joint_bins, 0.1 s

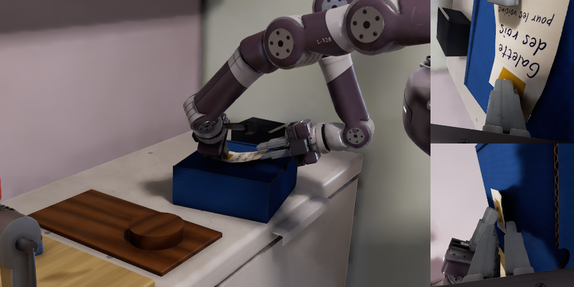R joints -4 49 67 87 8 -92 -87, 443 -197 124, 93 -8 -35, -35 2 -94, 12. L joints -24 89 6 41 -106 -48 148, 546 -199 110, 0 -79 -62, 1 62 -79, 0. Torso joints 950. Base. Camera 188 1093 555, 27 -91 -30, -96 -29 4

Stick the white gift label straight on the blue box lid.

130 125 132 132 127 123 128 33 128 128 128 128 128 128 128 0 128 128 128 128
